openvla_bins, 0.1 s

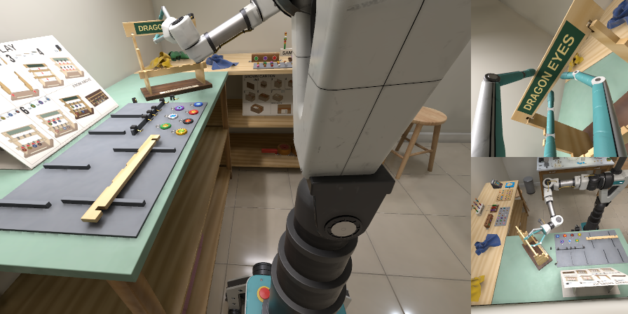R -309 -544 925, -49 -46 74, 6 83 55, 55, tips 0 -40 199, 24 18 199, -25 19 199. Base. Camera 1143, -5 -82 -58

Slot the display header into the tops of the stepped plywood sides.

128 129 128 127 128 128 58 128 128 128 128 128 128 128 128 128 128 128 128
